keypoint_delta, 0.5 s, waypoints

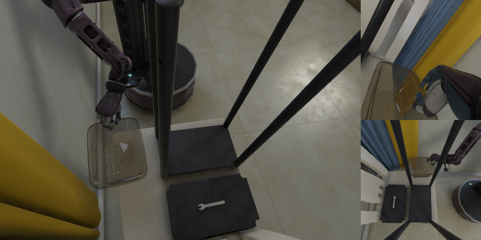R -171 615 317, -1 91 -42, -32 -40 -86, 5, tips 14 26 90, 15 52 92, 5 37 62, -8 34 55, -18 33 50. Camera 1234, 7 86 50, 100 -8 0

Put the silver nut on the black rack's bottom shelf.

R482577370543509565516528567i499501499m500500500r500499500l500500500
